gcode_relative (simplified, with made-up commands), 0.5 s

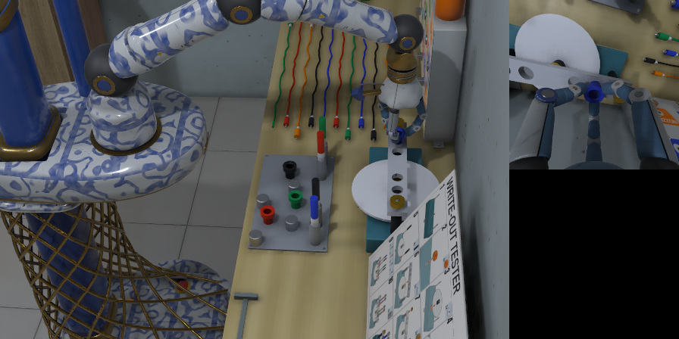R 657 15 147, 0 0 -100, 34 94 0, 26, tips 0 -21 146, 18 10 145, -18 10 146. Base. Camera 544 -1331 1302, -11 72 -68, 99 8 -7

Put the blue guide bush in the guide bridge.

G91 G1 X-0.2 Y-0.6 Z-9.4 A0.0 B0.0 C0.0 S11.1
